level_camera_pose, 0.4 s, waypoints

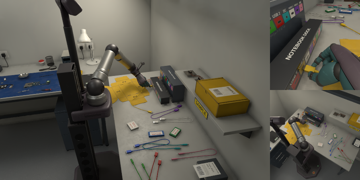R 97 932 1566, 61 79 9, 18 -2 -98, 4, tips 16 33 125, 16 60 126, 6 45 63, -10 43 57, -22 41 52. Base. Camera 1819, -2 53 85, 100 4 0
R524733641561579509518498402004t500500500i500500500m500500500r500500500l500500500 B500500500

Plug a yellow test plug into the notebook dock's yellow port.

R525733642562578509517498401000t504533485i506468483
